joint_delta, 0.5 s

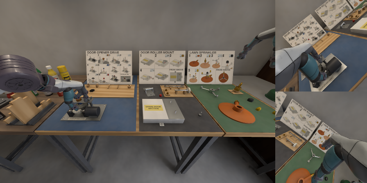R joints 105 78 -32 92 -100 91 -172, 682 -629 305, 0 0 -100, 100 0 0, 119, tips 21 -14 152, 30 130 154, 6 130 155. L joints 142 74 -101 129 70 -60 43, 654 264 105, 5 -1 -100, -95 32 -5, 27, tips 21 -24 153, 22 -89 155, 9 -54 93. Torso joints 285. Base. Head -5 34. Camera 264 -7 430, 82 -6 -57, -8 -100 0

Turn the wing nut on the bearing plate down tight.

R499500500500500499500500t500500500m500500500 L501464489458501511500502t500501500i498496500m500500500 T501 B500500500 E499500
